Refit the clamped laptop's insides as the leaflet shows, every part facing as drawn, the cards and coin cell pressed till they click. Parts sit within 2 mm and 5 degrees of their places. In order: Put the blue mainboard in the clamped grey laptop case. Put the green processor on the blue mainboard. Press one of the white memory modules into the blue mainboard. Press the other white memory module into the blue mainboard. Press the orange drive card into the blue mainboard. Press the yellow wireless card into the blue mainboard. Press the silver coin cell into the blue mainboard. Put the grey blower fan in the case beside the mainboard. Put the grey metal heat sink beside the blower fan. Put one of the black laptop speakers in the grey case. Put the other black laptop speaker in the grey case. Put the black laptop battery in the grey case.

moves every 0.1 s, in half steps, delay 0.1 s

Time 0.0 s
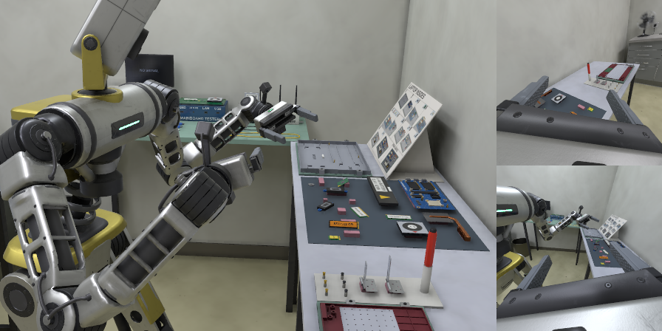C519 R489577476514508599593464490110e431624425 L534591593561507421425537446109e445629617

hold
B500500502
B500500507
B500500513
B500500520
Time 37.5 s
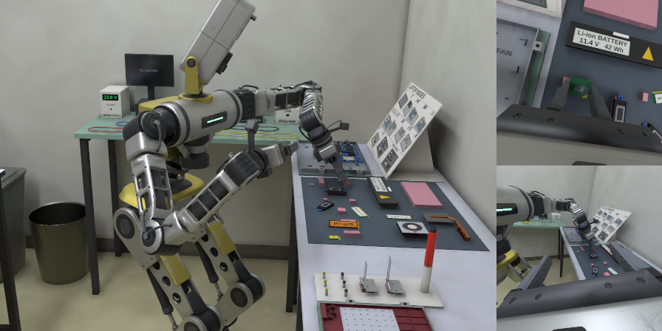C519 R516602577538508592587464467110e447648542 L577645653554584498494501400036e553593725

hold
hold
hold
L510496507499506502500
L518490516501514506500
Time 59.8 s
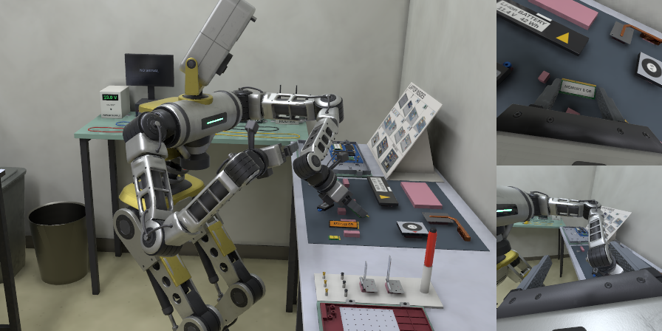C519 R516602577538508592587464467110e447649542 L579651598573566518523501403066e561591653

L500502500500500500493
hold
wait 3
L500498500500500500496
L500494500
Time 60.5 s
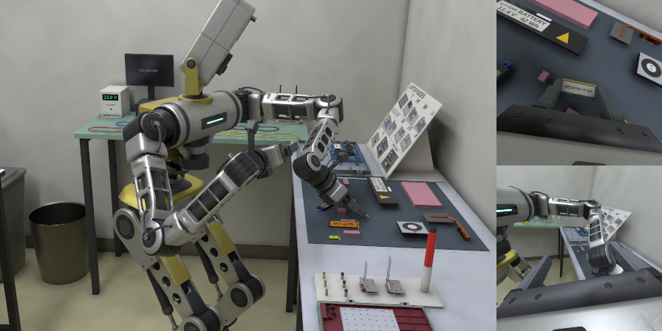C519 R516602577538508592587464467110e447649542 L579651598574565518523500403062e561591653

L500482500
L500472500
L502470501
L502474501
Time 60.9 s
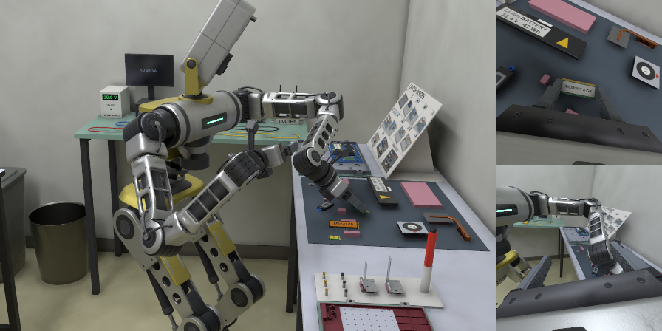C519 R516602577538508592587464467110e447649542 L579648598574565517523500403062e561589653

L500484500
hold
hold
L502492518500502500500e504478517
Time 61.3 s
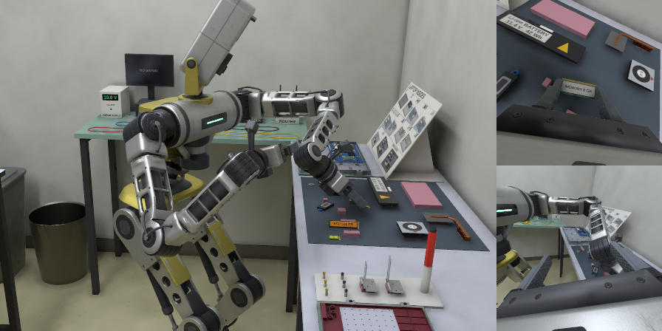C519 R516602577538508592587464467110e447649542 L579644598574565518523500403062e561587654

L506488542e508460536
L509490570500504500500e515466562
L512496591500504500500e520480590
L513498604500506500500e518488605
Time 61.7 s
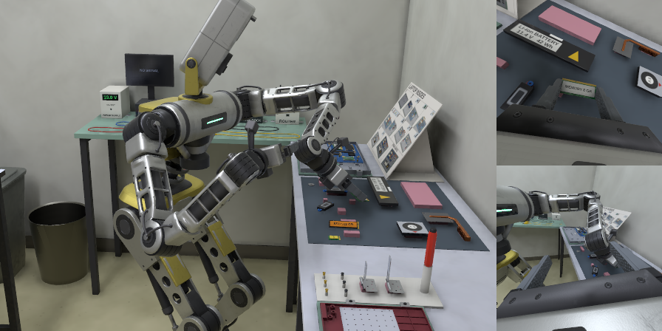C519 R516602577538508592587464467110e447648542 L580643607574565516521500402062e563582661

L513500609502506501500e511492612
L513500609503504499500e502494614
L516500608501504498500e493502622
L518498607500504500500e482516631
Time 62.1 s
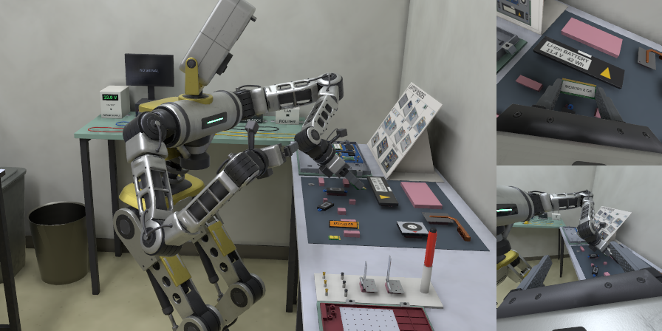C519 R516602577538508592587464467110e447649542 L583642632575565513516500401062e566580685

L524498606500506500500
L537498601501506498500
L548500595501506498500
L549500597500504500500e424554627
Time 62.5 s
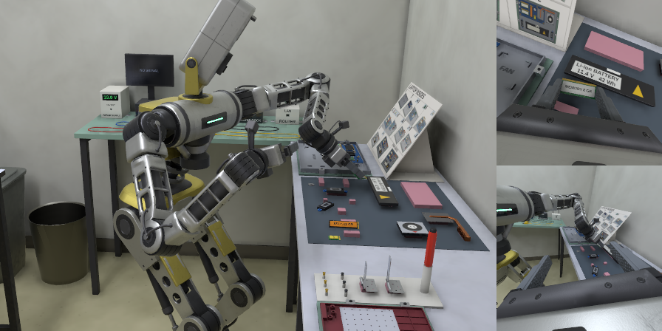C519 R516602577538508592587464467110e447648542 L589642652576565509512500401062e559584714

L543498602500504500500
L533498607501504498500
L521498607499504497500
L510498609501504498500
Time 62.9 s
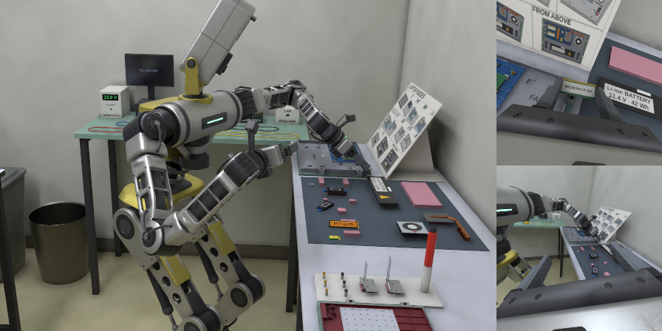C519 R516602577538508592587464467110e447648542 L598642676576565506508500400062e540595739

L500498610501504498500
L487498608500504500500e368548545
L478498607500506500500e366542530
L479498606501506498500
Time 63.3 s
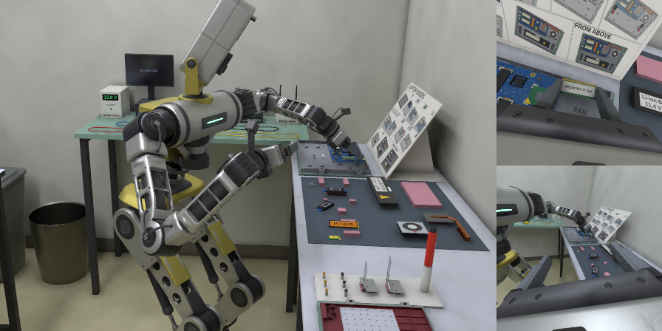C519 R516602577538508592587464467110e447649542 L598641696577564504505500400062e513606753

L482500608501506498500
L495502607500506500500
L507500607500506500500e442486501
L513498604e464484500
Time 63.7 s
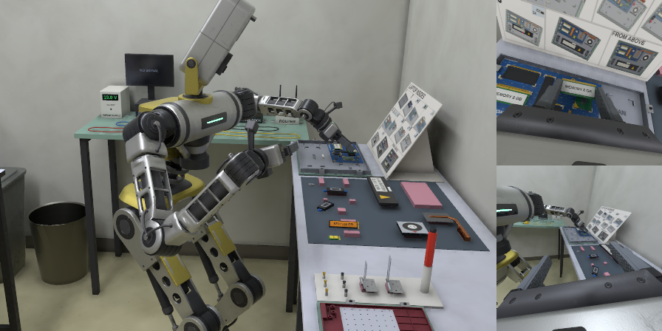C519 R516602577538508592587464467110e447648542 L595641722577564499500499400062e490608755

L512498599501504498500e476480501
L510500588501504498500e487478501
L509502575500504500500e494486501
L508510558500504500500e500498500
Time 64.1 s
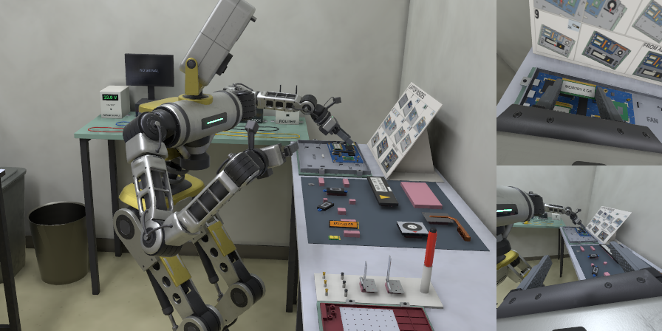C519 R516602577538508592587464467110e447649542 L598641742577563497497499400062e484604755

L506518542
L502522523
L500520507
L501512503
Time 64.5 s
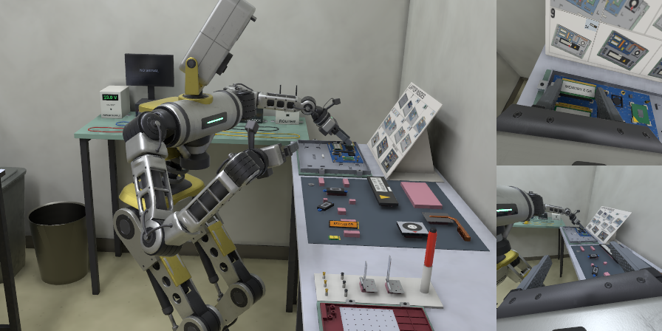C519 R516602577538508592587464467110e447648542 L599645750577563496495499400062e484604755

L502506501
L500502500
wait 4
L499500502
hold
hold
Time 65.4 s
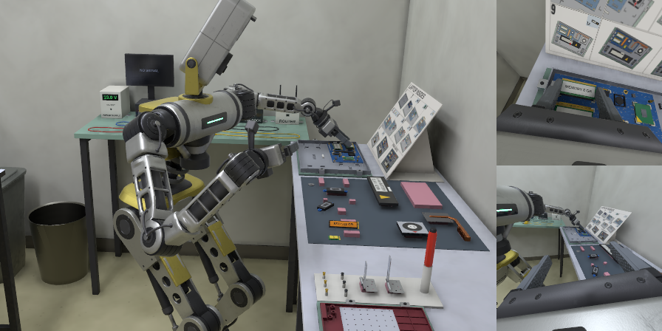C519 R516602577538508592587464467110e447648542 L599646750577563496495499400062e484604755

hold
L500504500
L498506499
L498506499501502498500
L500506500
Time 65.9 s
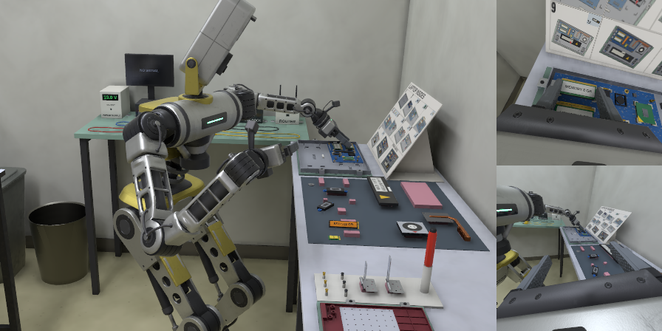C519 R516602577538508592587464467110e447648542 L599647750577563496495499400062e484604755

L500506500500500500500
L501508498
L502512501
L503520499
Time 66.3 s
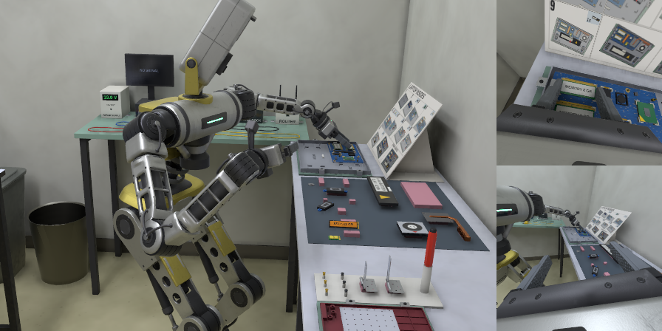C519 R516602577538508592587464467110e447648542 L599647750578563496495500400062e484604755

L503528499
L504536501
L507544500
L507550500
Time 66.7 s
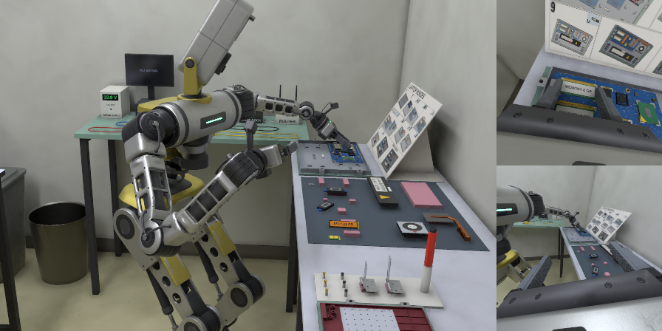C519 R515602577538508592587464467110e447648542 L599648750580560496495500400062e484605755

L507552500
hold
L506552502
L506550502
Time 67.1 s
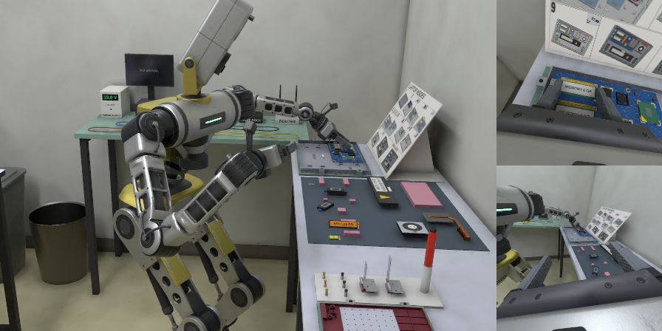C519 R515602577538508592587464467110e447648542 L599648750581559496495500400062e484605755

L504538501
L504526501e509502501
L503514499
L502506501
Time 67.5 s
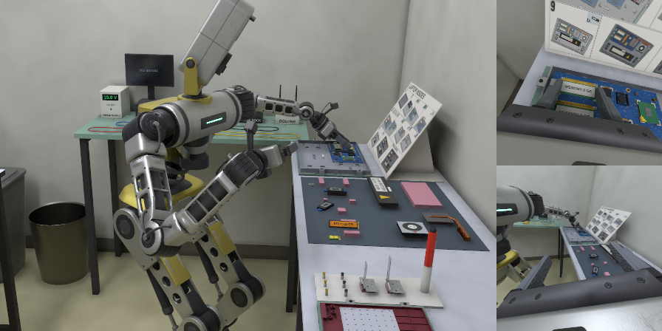C519 R516602577538508592587464467110e447649542 L599648750579561496495500400062e484605755

L502504501
R502500501
L499504502
hold
hold
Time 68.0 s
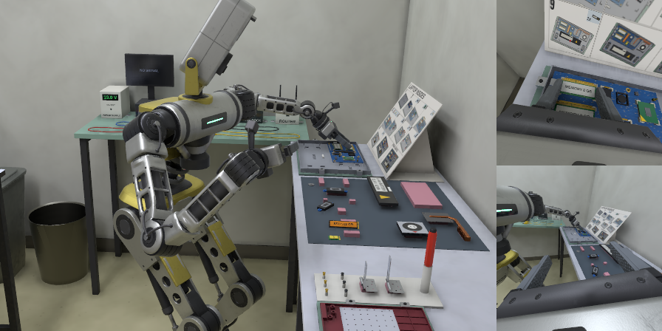C519 R516602577538508592587464467110e447648542 L599648750578562495494500400062e484605755

L501502503
L501500503502500501510
L501500503502500501504
L500498500
L500484493499502502500
R498500499 L497466475501506503508
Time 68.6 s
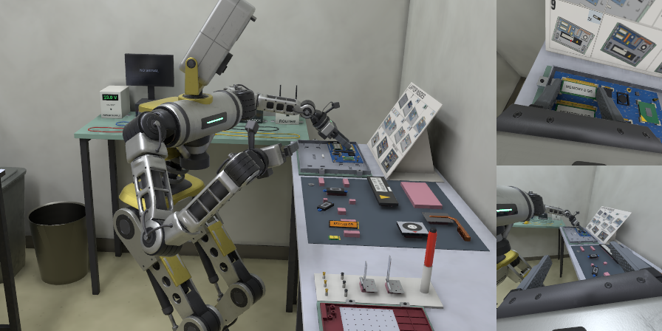C519 R516602577538508592587464467110e447648542 L599648751578563496495500400066e484604755

L490472441500514507500
L483486408501524510500e506488502
L480496392501528513500e511494502
L478498388503528514500e519490503
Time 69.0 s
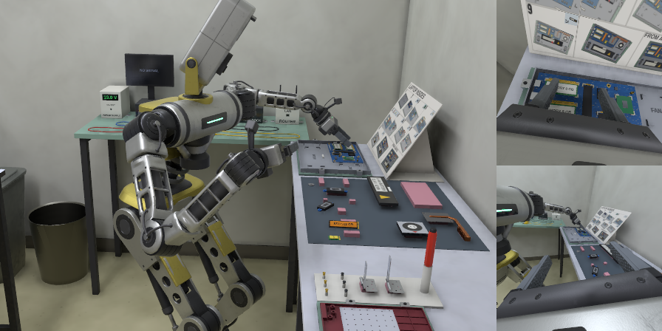C519 R516602577538508592587464467110e447648542 L597643739574567489485500401074e485601756

L479500386504530512500e529488502
L479502386504530512500e536484504
L478502388504530512500e547484502
L478502388506528513500e558492499
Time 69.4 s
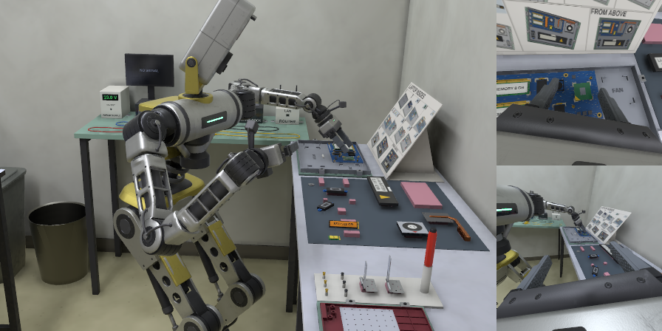C519 R516601577538508592587464467110e447648542 L592642718565573477466500406074e491598756

L478498388504528512500e564492496
L478502388506528513500e574494493
L479500389507528512500e586494485
L479500389508530510500e592492479
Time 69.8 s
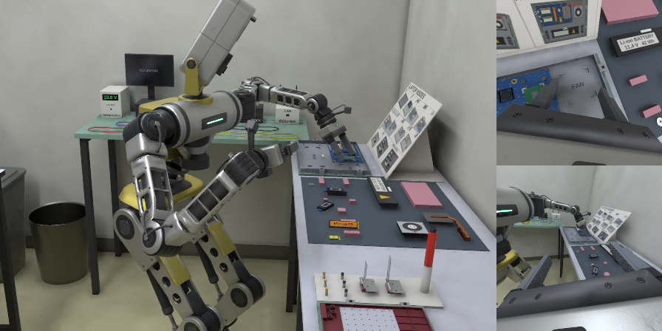C519 R516601577538508592587464467110e447648542 L587642690550580467445500416074e505597755

L478502390508530510500e592496472
L478500390508528510500
L478500390508528510500
L478500390509528508500
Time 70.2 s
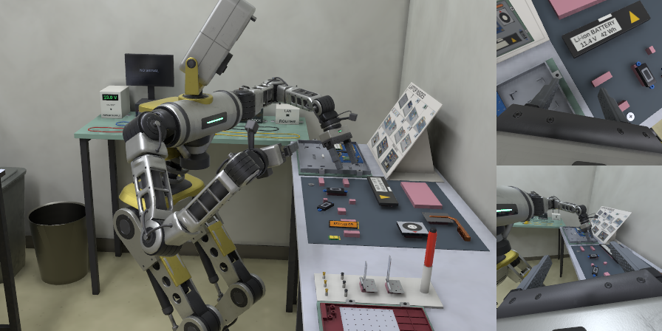C519 R516602577538508592587464467110e447648542 L582642667536586463428500430074e525595749

L480500392509528508500
L480500392510528507500
L479500393510528507500
Re498500499 L477500392510528507500e578490398
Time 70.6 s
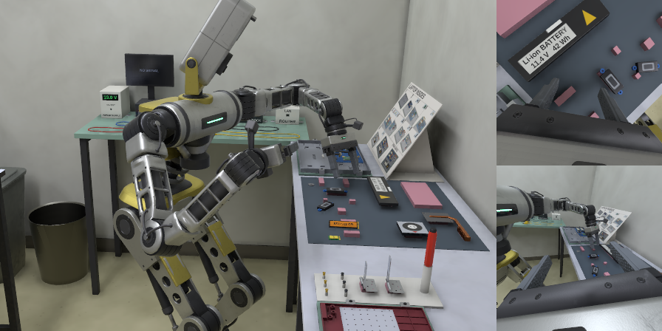C519 R516602577538508592587464467110e447648542 L578643646524590463417500445074e547595733

L477500392511526505500e569488390
L480498392511526505500e558490385
L479500393511528505500e546488382
L479500393512528503500
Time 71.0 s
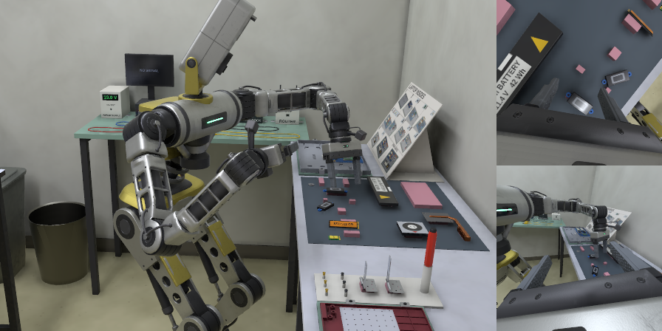C519 R516602577538508592587464467110e447648541 L573643623513594467407500462074e562593710

L479500393511528502500
L479500393511528502500
L480500399511526502500
L479500403509524501500
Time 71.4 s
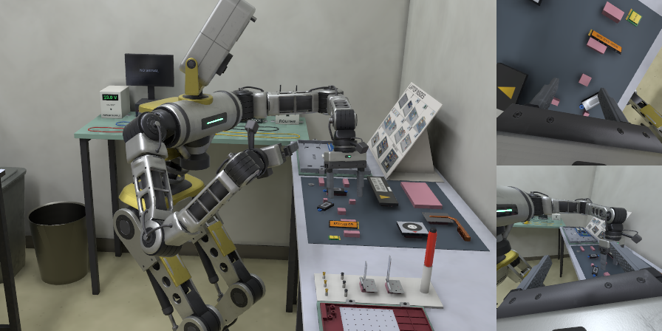C519 R516602577538508592587464467110e447648541 L569643600504596474402499482074e567591683

L482500414510522499500
L484500425508518498500
L489506440506514499500
L492512457504512501500
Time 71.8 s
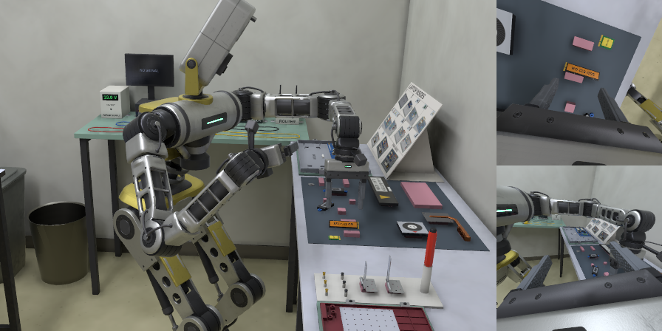C519 R516602577538508592587464467110e447648541 L564643578499598482400500501074e564590660

L494516472503508499500
L498516484
L500512493
L501504498500500500500
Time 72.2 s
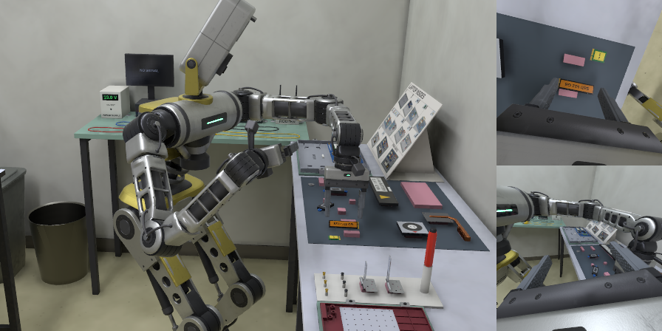C519 R516602577538508592587464467110e447648541 L563646572498599485400500507074e561592652

L500500500
hold
hold
L500508500
L500514500498500499500
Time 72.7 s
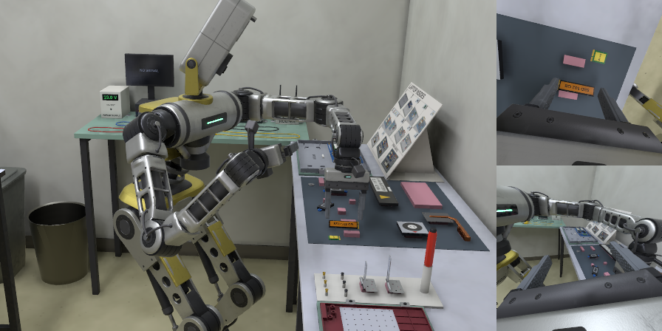C519 R516602577538508592587464467110e447648541 L563646571498599485400500507074e561592652

L502518501
L502516501
L500514500
L500510500
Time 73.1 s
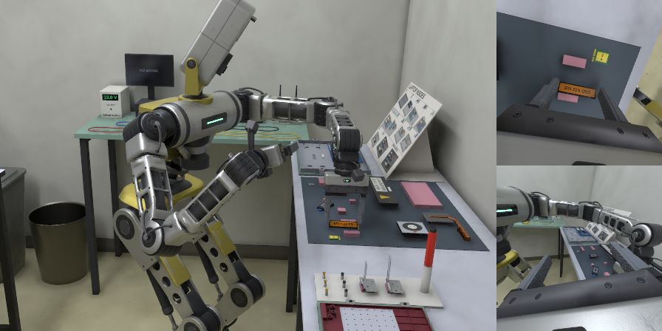C519 R516602577538508592587464467110e447649541 L563650571499599484400500507074e561594652

L500508500
hold
L500502500
L500502500500500500493
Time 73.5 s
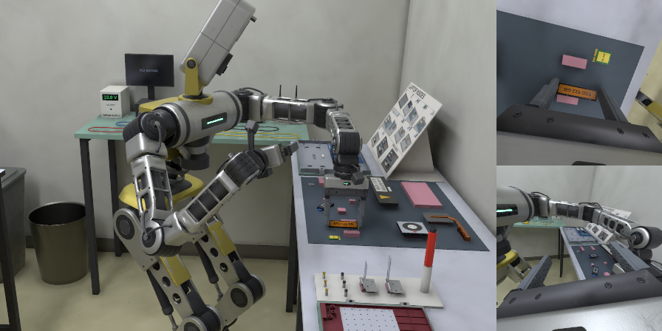C519 R516602577538508592587464467110e447648541 L563651571499599484400500507074e561595652

hold
L500502500500500500496
L500498500
L500492500
L500482500
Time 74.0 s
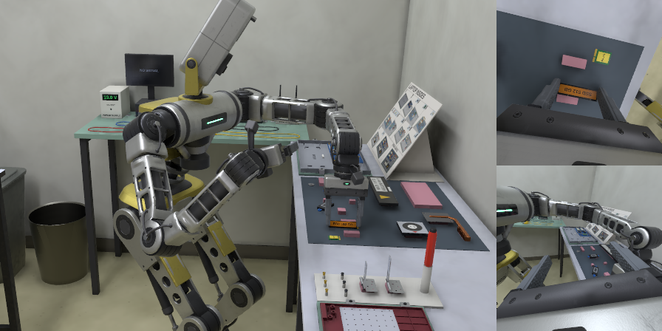C519 R516602577538508592587464467110e447649541 L563651571499599484400500507069e561594652

L500474500
L500470500
L500472500
L500484500
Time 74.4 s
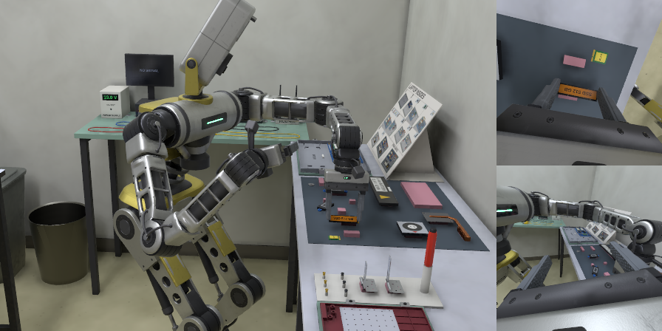C519 R516602577538508592587464467110e447649541 L563646571499599484400500507069e561592652

L500494500
hold
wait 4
L503500499
hold
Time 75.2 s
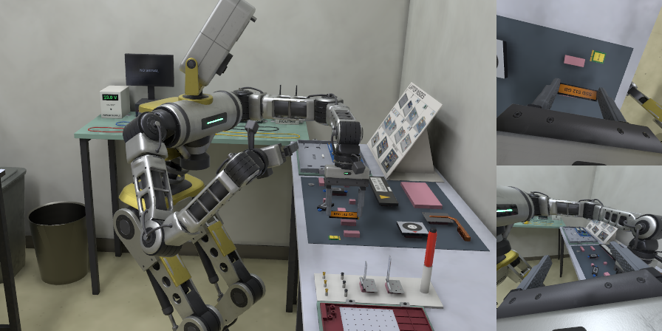C519 R516602577538508592587464467110e447648541 L563644571499599484400500507069e561591652

hold
hold
L502494518497500501500
L506490542494500501500
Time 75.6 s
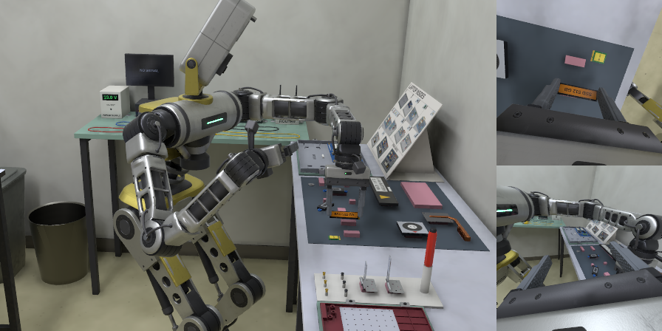C519 R516602577538508592587464467110e447648541 L563644572499599484400500508069e561591652

L514490571492500502500
L516496589492500502500
L517500602492500502500
L518500605490500501500
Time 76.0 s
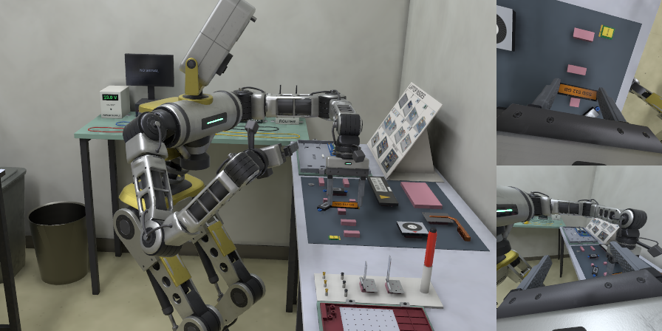C519 R516602577538508592587464467110e447649541 L566642588498597478400500507069e566591669

L518500605490500501500e498504628
L518500605489500502500e486500624
L517500606491500503500e476508621
L518500607490500501500e464512617
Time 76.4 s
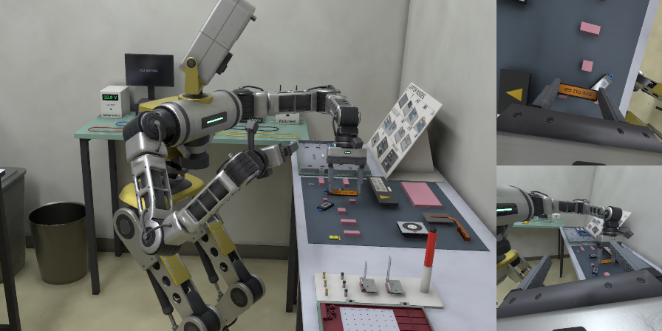C519 R516602577538508592587464467110e447648542 L570643610498595470400500507069e566592696

L520498606490498501500
L518500605490498501500
L518498605490500501500
L520500606490500501500
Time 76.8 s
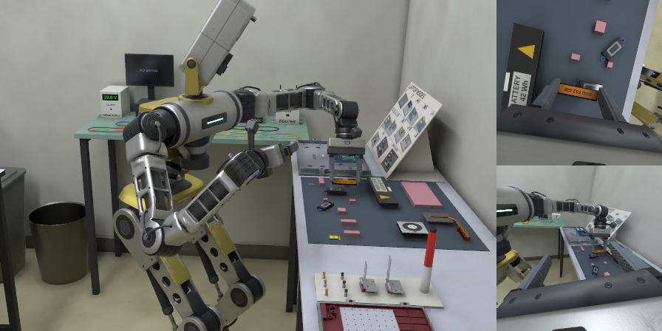C519 R516602577538508592587464467110e447648541 L574642633498592462400500506069e557595720

L520500606489500502500
L517498606489500502500
L518498605490500501500
L518500605490500501500
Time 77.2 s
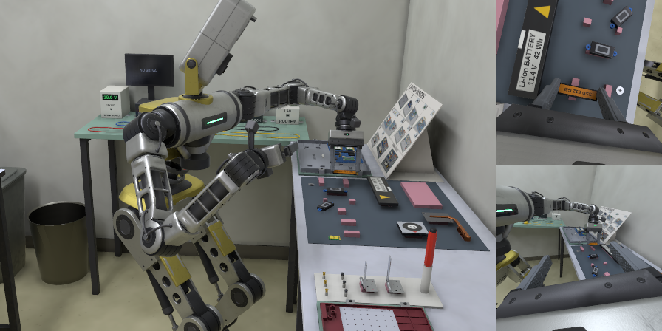C519 R516602577538508592587464467110e447648541 L578642656497589454400500506069e541595739

L520500606490500501500
L520498606490500501500
L518500605490500501500e448504528
L517500606490500501500e457508522
